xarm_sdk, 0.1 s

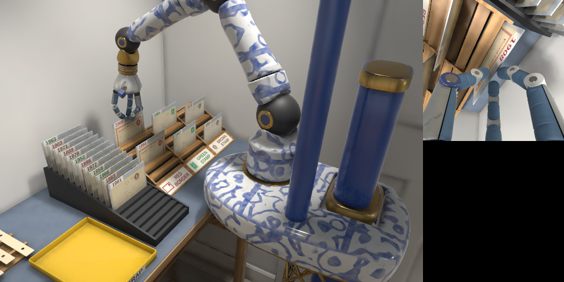R 575 2 211, 10 1 -99, 100 0 10, 15, tips 0 -16 146, 13 7 146, -13 8 146. Base. Camera -192 815 704, 42 -77 -47, -87 -49 3
arm.set_servo_cartesian([574.7, 2.3, 211.1, 174.3, -0.6, 89.9])
arm.set_gripper_position(90)
arm.move_thumb(0.0, -16.1, 146.4)
arm.move_index(13.3, 7.4, 146.2)
arm.move_middle(-12.9, 7.8, 146.2)
base.move(0.0, 0.0, 0.0)

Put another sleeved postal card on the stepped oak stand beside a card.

arm.set_servo_cartesian([565.3, 14.4, 239.9, 174.7, -0.3, 89.9])
arm.set_gripper_position(114)
arm.move_thumb(0.0, -17.0, 146.3)
arm.move_index(14.9, 8.9, 146.9)
arm.move_middle(-15.7, 8.9, 146.7)
base.move(0.0, 0.2, 0.0)
